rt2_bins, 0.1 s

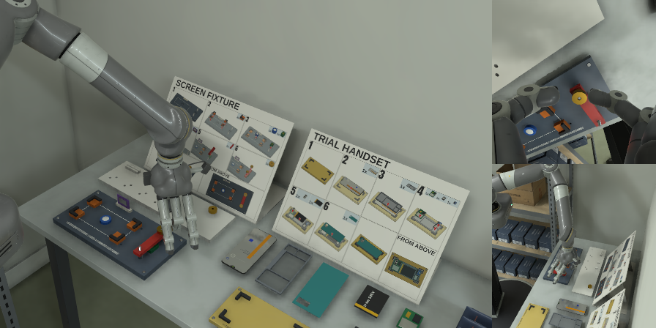R 526 -193 79, 0 0 -100, -78 -63 0, 36, tips 0 -31 157, 30 115 165, 0 28 160, -30 115 165. Base. Camera -378 -623 964, 79 21 -58, 31 -95 8

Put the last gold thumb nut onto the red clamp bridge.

0 144 120 127 128 128 127 195 128 128 128 128 129 127 128 128 128 128 130 127 128 128 128
